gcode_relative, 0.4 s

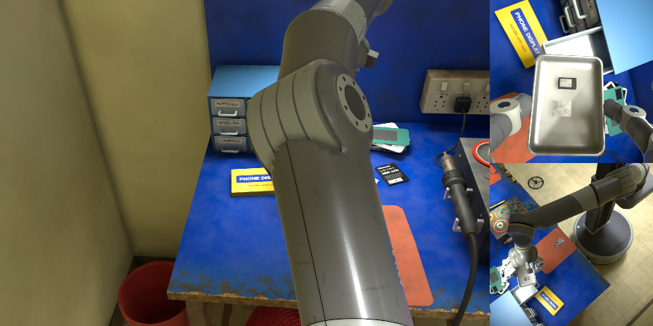R 123 -788 253, 16 -34 -93, -35 -90 27, 75, tips 0 -54 176, 30 95 176, 0 44 178, -30 95 177. Camera 168 93 793, 11 -76 -64, -99 -11 -5

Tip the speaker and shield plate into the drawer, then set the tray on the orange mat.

G91 G1 X-13.2 Y-43.8 Z15.0 A-7.4 B22.6 C-1.8 S59.7
